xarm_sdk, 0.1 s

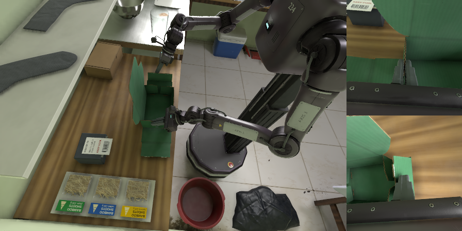R 555 -117 121, 38 27 -89, 0 -96 -29, 0. L 554 182 64, 85 -5 -52, -5 -100 0, 3. Base. Camera 527 607 824, -8 -53 -85, -100 -1 10
right.set_servo_cartesian([555.2, -117.1, 121.1, -161.8, -21.1, -6.9])
right.set_gripper_position(0)
left.set_servo_cartesian([554.0, 181.6, 64.2, 179.7, -58.5, -2.7])
left.set_gripper_position(20)
base.move(0.0, 0.0, 0.0)

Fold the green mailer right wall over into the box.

right.set_servo_cartesian([555.2, -92.1, 130.5, -168.2, -21.7, -4.6])
left.set_servo_cartesian([554.0, 181.9, 60.5, 179.9, -58.0, -3.1])
left.set_gripper_position(39)
base.move(-0.1, -0.1, 0.0)
